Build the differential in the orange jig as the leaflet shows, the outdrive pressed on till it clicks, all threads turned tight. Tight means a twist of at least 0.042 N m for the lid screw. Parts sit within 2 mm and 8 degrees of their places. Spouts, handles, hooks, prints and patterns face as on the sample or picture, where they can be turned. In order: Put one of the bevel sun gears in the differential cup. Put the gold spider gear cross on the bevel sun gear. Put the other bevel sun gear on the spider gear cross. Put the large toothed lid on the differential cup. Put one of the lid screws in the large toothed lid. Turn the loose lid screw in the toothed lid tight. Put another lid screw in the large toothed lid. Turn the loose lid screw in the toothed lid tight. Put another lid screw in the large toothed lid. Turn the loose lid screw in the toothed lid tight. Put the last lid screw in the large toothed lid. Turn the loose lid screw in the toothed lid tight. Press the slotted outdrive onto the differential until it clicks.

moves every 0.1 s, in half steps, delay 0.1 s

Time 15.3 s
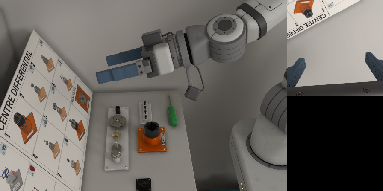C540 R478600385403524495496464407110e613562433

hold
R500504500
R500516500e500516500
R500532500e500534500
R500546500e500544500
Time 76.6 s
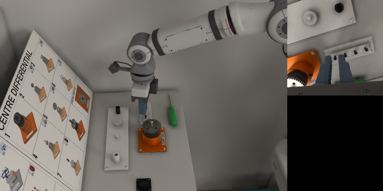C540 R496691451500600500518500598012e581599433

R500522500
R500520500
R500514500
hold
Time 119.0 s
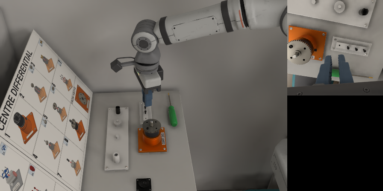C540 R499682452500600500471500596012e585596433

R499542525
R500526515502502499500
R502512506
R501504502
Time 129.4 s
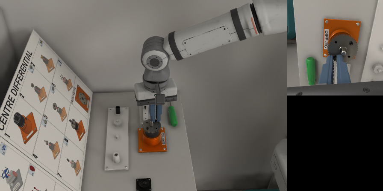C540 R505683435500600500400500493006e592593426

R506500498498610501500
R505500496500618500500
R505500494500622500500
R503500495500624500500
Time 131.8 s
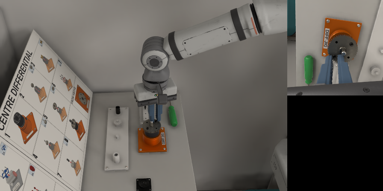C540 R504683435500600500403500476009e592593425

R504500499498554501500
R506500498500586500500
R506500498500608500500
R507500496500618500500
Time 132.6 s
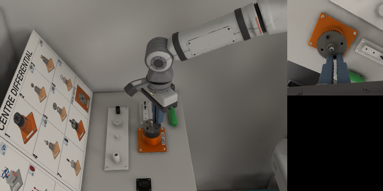C540 R507683433500600500463500593006e594592425

R500500494498600501500
R499500496500572500510
R498500501500510500504
R499500502500450500500
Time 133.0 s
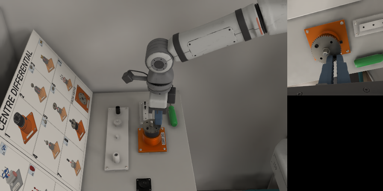C540 R507683433500600500510500600008e594592425

R499500504500408500500
R498500507500388500500
R496500507500380500500
R495500506500378500500
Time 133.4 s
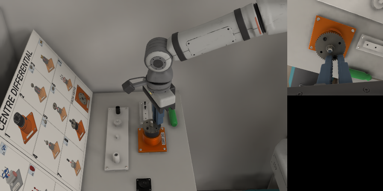C540 R506684434500600500439500579009e593592425

R495498504501378502500
R495498504501380502500
R494498502502382499500
R494500500502394499491
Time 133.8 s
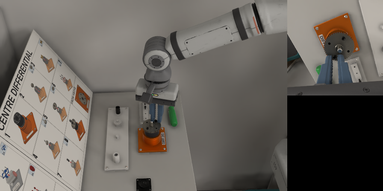C540 R505683434500600500400500504009e592593426

R496500499500442500500
R500500500500496500500
R502500501500550500500
R504500501500586500500
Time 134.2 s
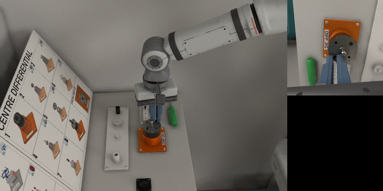C540 R505683434500600500400500493006e592593425

R506500498500608500500
R506500498500618500500
R505500496500622500500
R505500494500622500500
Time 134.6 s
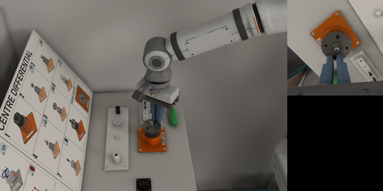C540 R506683434500600500427500569006e593592425

R505500494500620500500
R502500493498616501500
R500500494498600501500
R501500496500570500510
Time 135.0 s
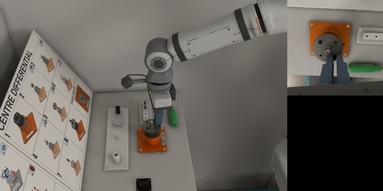C540 R507683433500600500501500600006e594592425

R500500500500510500504
R501500502500450500500
R500498506500408500500
R498498507500388500500
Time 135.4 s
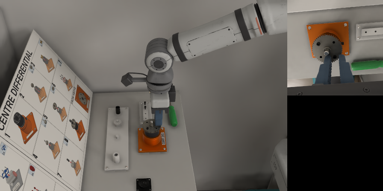C540 R507683433500600500478500597009e594592425

R496500507500380500500
R495500506500378500500
R495500504500378500500
R494500502501380502500
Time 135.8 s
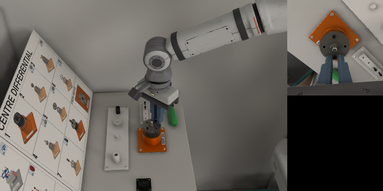C540 R506683434500600500411500545009e593592425

R494500502501384502500
R494498502502396499491
R496500501502442499500
R499500498500494500500
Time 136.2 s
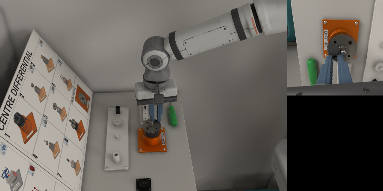C540 R505683435500600500402500479006e592593426

R504500499498548501500
R506500498498588501500
R506500498500610500500
R507500496500618500500
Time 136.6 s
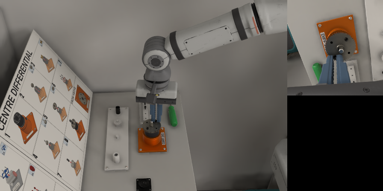C540 R506683434500600500405500531005e593592425

R505500494500620500500
R504500493498622501500
R502500493498622501500
R501500491498616501500
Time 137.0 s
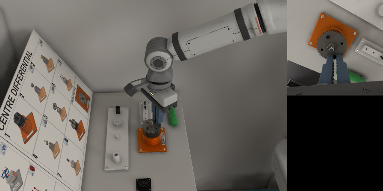C540 R507683433500600500464500593005e594592425

R500500494500598500500
R498500494500570500510
R498500499498510501505
R499500502498450501500
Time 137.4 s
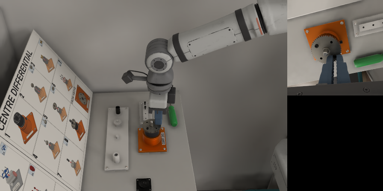C540 R507683432500600500509500600008e594592425

R499500504500408500500
R498500507500388500500
R496500507500380500500
R495500506500378500500
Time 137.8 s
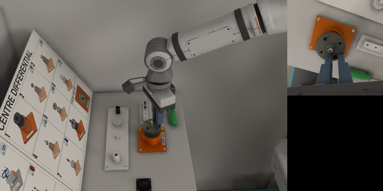C540 R506684434500600500439500579010e593592425

R495498504501378502500
R495498504501380502500
R494500502502384499500
R494500500502394499500
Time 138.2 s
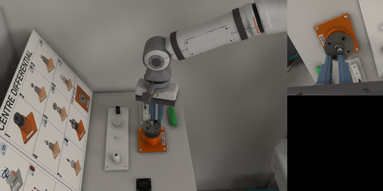C540 R505683434500600500400500504010e592593426

R496500499500434500500
R500498500500474500500
R500500500
hold
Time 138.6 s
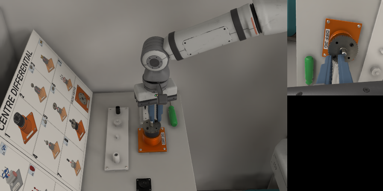C540 R504683434500600500403500474010e592593425

R500500500500502500490
R500500500500508500500
R502500501500522500500
R504500501498554501500
R504500501498588501500
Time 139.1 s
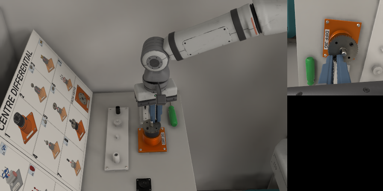C540 R505683434500600500401500486006e592593426

R506500498500608500500
R506500498500616500500
R505500496500620500500
R505500494500622500500
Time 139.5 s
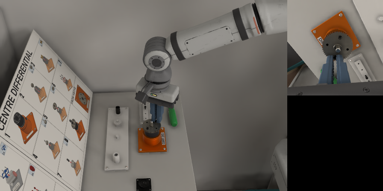C540 R506683434500600500420500560006e593592425

R503500495500622500500
R502500493498616501500
R500500494498598501500
R501500496499572498510
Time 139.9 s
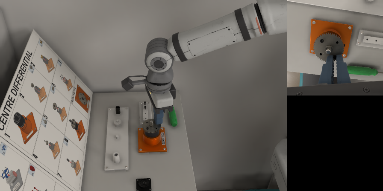C540 R507683433499600500493500600006e594592425

R499500498499512498505
R501500502500450500500
R500498506501408502500
R498498507500388500500
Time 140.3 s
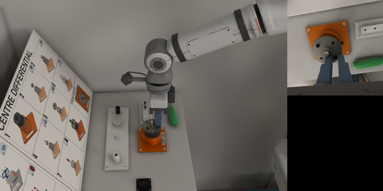C540 R507684433500600500488500599011e594592425

R496500507500380500500
R495500506500378500500
R495498504500378500500
R494500502500380500500
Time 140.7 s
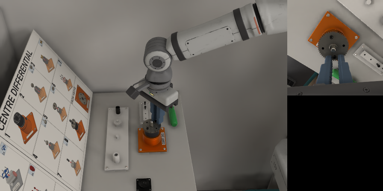C540 R506683434500600500416500555011e593592425

R494500502500382500500
R494500502501394502490
R496500501501442502500
R500500500500496500500
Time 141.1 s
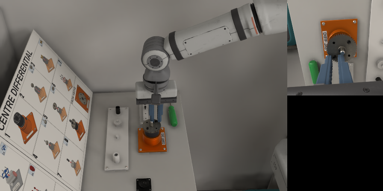C540 R505683434500600500402500480006e592593426

R502500499500550500500
R504500499500586500500
R506500498500610500500
R505500496500618500500
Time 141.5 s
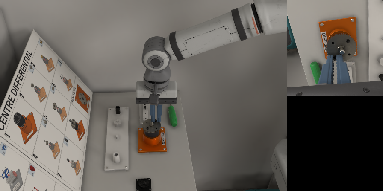C540 R505683434500600500402500521006e593592425

R505500496500620500500
R505500494500620500500
R502500493498622501500
R502500493498618501500
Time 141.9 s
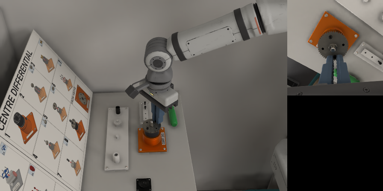C540 R506683434500600500453500588006e594592425

R500500494498600501500
R499500496500570500510
R499500498500510500505
R499500502500450500500
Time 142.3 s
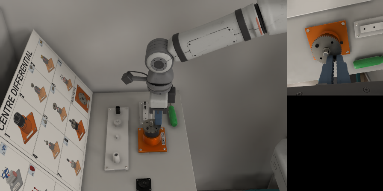C540 R507684432500600501513499599006e594592425

R500498506500408500500
R498498507500388500500
R497500505500380500500
R495500506500378500500
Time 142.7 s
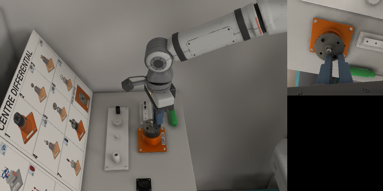C540 R506683434500600500448500585011e593592425

R495500504500378500500
R495500504500380500500
R494500502500384500500
R494498502501396502490
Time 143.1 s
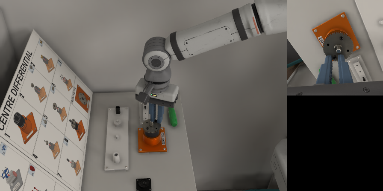C540 R505684434500600500401500515011e592593426

R496500499501440502500
R500500500500494500500
R502500499500550500500
R504500501500588500500
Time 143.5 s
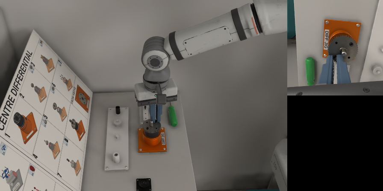C540 R505683434500600500401500485006e592593426

R506500498500610500500
R506500498500618500500
R505500496500620500500
R505500494500622500500
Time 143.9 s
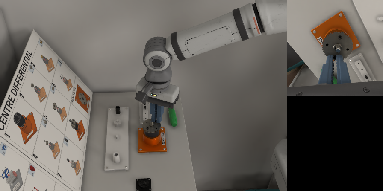C540 R506683434500600500420500560006e593592425

R502500493498622501500
R502500493498616501500
R500500494498598499500
R501500496499570498510
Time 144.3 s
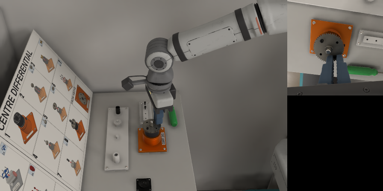C540 R507683433499600500493500600006e594592425

R499500498500512500504
R501500502500450500500
R500498506500408500500
R498500507500388500500
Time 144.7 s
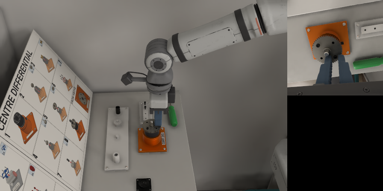C540 R507683433500600500488500599009e593592425

R495500506500380500500
R495500506500378500500
R495498504500378500500
R495498504500380500500
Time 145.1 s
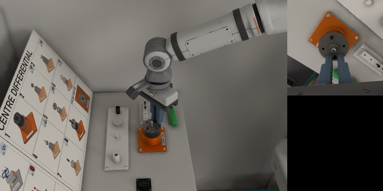C540 R506684434500600500416500555009e593592425

R494500502501384502500
R494500500501394502500
R496500499500434500500
R498500501500474500500
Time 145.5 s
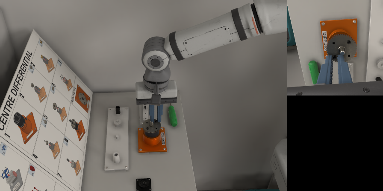C540 R504683434500600500402500479009e592593426

hold
hold
R502500499500508500491
R502500501500522500500
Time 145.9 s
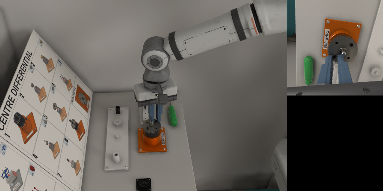C540 R504683434500600500403500475009e592593426

R504500501500554500500
R506500500500588500500
R506500498500608500500
R508500498499616498500
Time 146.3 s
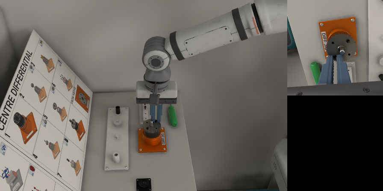C540 R505683434499600500402499521006e593592425

R505500496499620498500
R505500494500622500500
R504500493500622500500
R502500493498618501500
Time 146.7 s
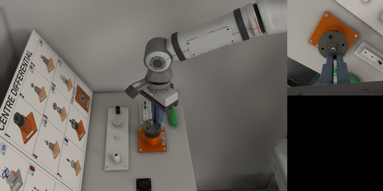C540 R506683433500600501454499589006e594592425

R500500494498600501500
R501500496498570501510
R499498498500510500504
R501498502500450500500
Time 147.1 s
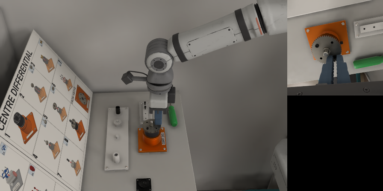C540 R507683432500600500513500599006e594592425

R499500504500408500500
R498500507500388500500
R496500507500380500500
R495500506500378500500
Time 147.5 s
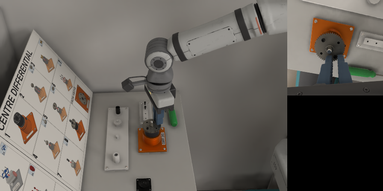C540 R506683433500600500448500585009e593592425

R495500504500378500500
R495498504500380500500
R494498502501384502500
R494500502502396501491
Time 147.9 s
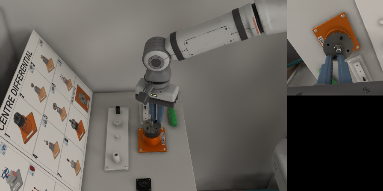C540 R505683434500600499401500515009e592593426

R498500501502440499500
R500500500500494500500
R502500499500548500500
R506500498500588500500
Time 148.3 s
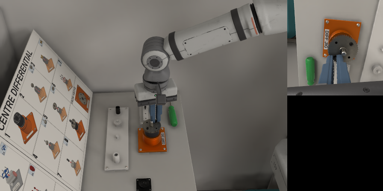C540 R505683434500600500401500485006e592593425

R506500498500610500500
R507500496498618501500
R505500494498620501500
R505500494498620501500
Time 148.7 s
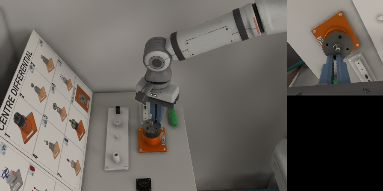C540 R506683434500600500420500560005e593592425

R504500493500620500500
R502500493498618499500
R500500494498600499500
R500500494498570501510
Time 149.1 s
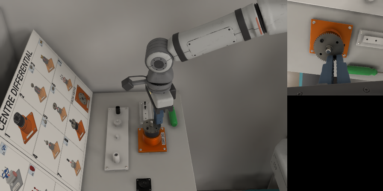C540 R507683433500600500493500600005e594592425

R499500498500510500505
R501500502500450500500
R499500504500408500500
R498498507500388500500
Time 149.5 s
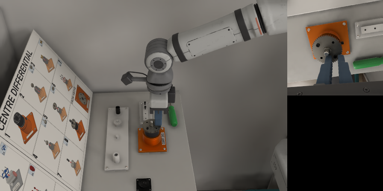C540 R507684433500600500488500599010e594592425

R496500507500380500500
R495500506500378500500
R495498504501378502500
R495498504501380502500
